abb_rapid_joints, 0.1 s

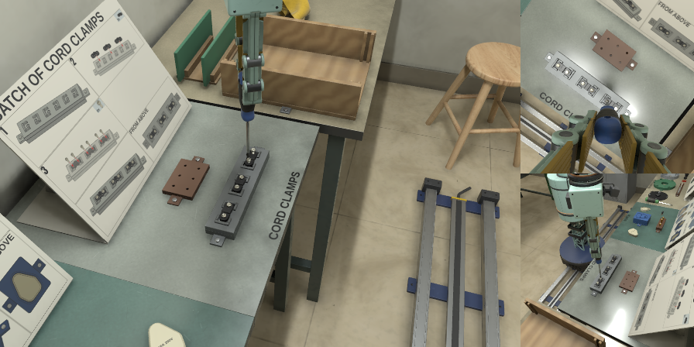R joints 48 44 84 0 52 -76, 622 -652 220, 0 0 -100, 48 -88 1, 32. Torso joints 145. Camera 394 28 726, 21 -67 -71, -96 -29 0
MoveAbsJ [47.7,43.6,84.4,0.0,51.6,-76.4], vmax, fine, tool0;
g_MoveTo 31.8;
Set_torso [145.4];

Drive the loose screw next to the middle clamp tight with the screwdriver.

MoveAbsJ [47.8,43.8,84.1,0.1,51.7,-96.0], vmax, fine, tool0;
g_MoveTo 0.0;
